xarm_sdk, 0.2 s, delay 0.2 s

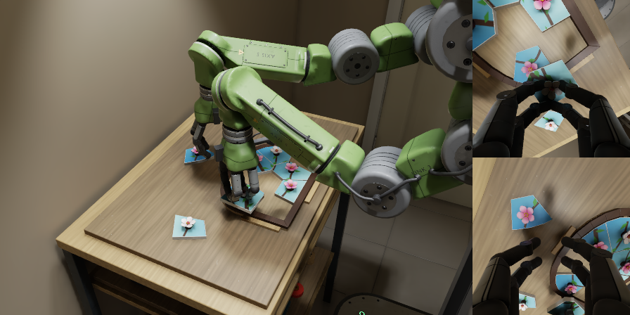R 564 51 919, -1 -1 -100, -81 -58 1, 32, tips 18 -24 147, 18 24 146, -18 24 147, -18 -24 147. L 441 179 921, 1 0 -100, -75 66 -1, 14, tips 18 16 145, 18 -14 145, -18 -5 142, -18 6 141. Base. Camera 112 830 1566, 36 -71 -60, -90 -44 -2
right.set_servo_cartesian([563.7, 51.1, 919.1, 179.5, 0.0, -54.2])
right.set_gripper_position(214)
right.move_thumb(18.5, -23.7, 146.9)
right.move_index(18.4, 24.0, 146.4)
right.move_middle(-18.4, 24.0, 146.7)
right.move_ring(-18.4, -23.8, 146.7)
left.set_servo_cartesian([441.5, 179.4, 921.1, -179.6, 0.4, -131.6])
left.set_gripper_position(92)
left.move_thumb(18.5, 15.6, 145.3)
left.move_index(18.4, -14.0, 144.6)
left.move_middle(-18.4, -5.3, 141.6)
left.move_ring(-18.4, 5.6, 141.5)
base.move(0.0, 0.0, 0.0)

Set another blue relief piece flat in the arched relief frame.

right.set_servo_cartesian([613.0, 42.6, 912.9, 179.9, -0.1, -34.0])
right.set_gripper_position(216)
right.move_index(18.4, 24.8, 147.3)
right.move_middle(-18.4, 24.5, 146.8)
right.move_ring(-18.4, -24.4, 146.9)
left.set_servo_cartesian([385.3, 141.8, 912.8, -180.5, -0.1, -127.2])
left.set_gripper_position(0)
left.move_thumb(18.5, 0.2, 138.8)
left.move_index(18.4, 7.9, 134.6)
left.move_middle(-18.4, 8.0, 134.7)
left.move_ring(-18.4, -6.9, 135.2)
